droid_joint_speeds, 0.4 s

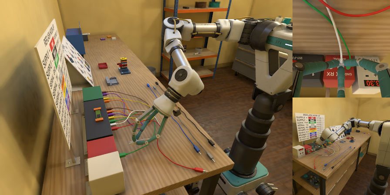R joints 98 21 -114 107 42 -68 40, 709 35 78, 66 5 -75, 32 89 33, 7, tips 0 -11 199, 10 6 199, -6 3 198. Torso joints 315. Base. Camera 836 505 567, -28 -80 -53, -94 33 0

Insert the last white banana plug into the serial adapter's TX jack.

[-0.06, -0.06, -0.02, -0.18, -0.02, 0.07, -0.04, 1.00, 0.000, -0.002, 0.001, 0.000, 0.003, 0.000, 0.000, -0.001, 0.002, 0.001, 0.000, 0.000, 0.000]
